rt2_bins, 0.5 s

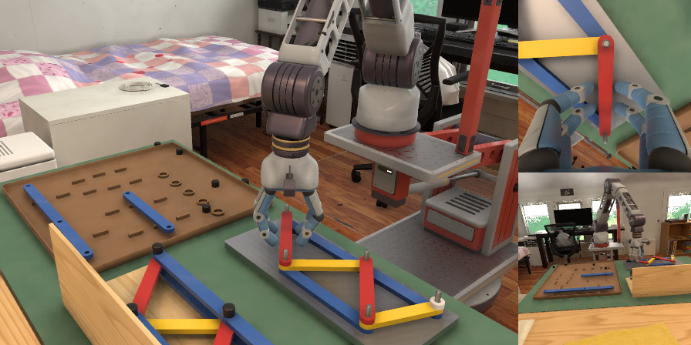R 864 235 44, 1 0 -100, 76 -65 1, 30, tips 18 -23 147, 18 23 147, -18 23 146, -18 -22 146. Base. Camera 1381 802 508, -57 -71 -42, -78 62 1

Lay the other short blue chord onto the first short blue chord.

0 138 110 152 128 128 142 195 128 128 128 128 128 128 128 128 128 128 127 128 128 128 128
